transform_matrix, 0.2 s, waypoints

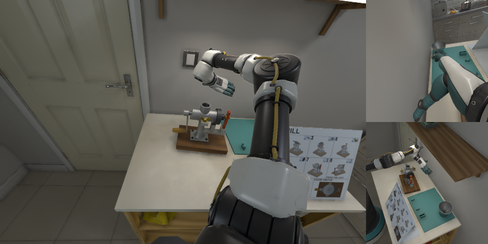R 373 -786 251, 37 -66 -65, -88 -47 -3, 96, tips 15 -36 106, 21 130 107, 4 130 108, -13 131 105, -30 124 85. Base. Head -52 34. Camera 100 -76 549, 45 -64 -62, -78 -62 8
matrix: 0.291 -0.881 0.373 0.373 -0.584 -0.472 -0.660 -0.786 0.758 -0.026 -0.652 0.251; gripper: 0.096; thumb: 0.015 -0.036 0.106; index: 0.021 0.130 0.107; middle: 0.004 0.130 0.108; ring: -0.013 0.131 0.105; little: -0.030 0.124 0.085
base: 0.000 0.000 0.000
head: -0.901 0.599

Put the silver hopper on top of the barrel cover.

matrix: 0.291 -0.881 0.373 0.372 -0.584 -0.472 -0.660 -0.787 0.758 -0.025 -0.652 0.251; little: -0.031 0.126 0.084
base: -0.023 -0.019 -0.026
